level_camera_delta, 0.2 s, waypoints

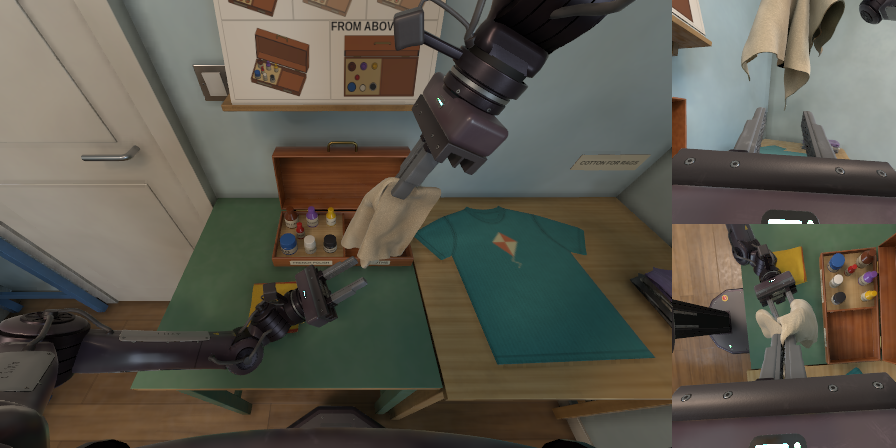R 86 213 257, -38 93 0, 0 0 100, 2. L 38 436 261, 84 -47 28, 32 0 -95, 40. Base. Head 0 48. Camera 1431, 0 75 67, 100 0 0

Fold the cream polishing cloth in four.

R500500500500500500502 L506496502 B500500500
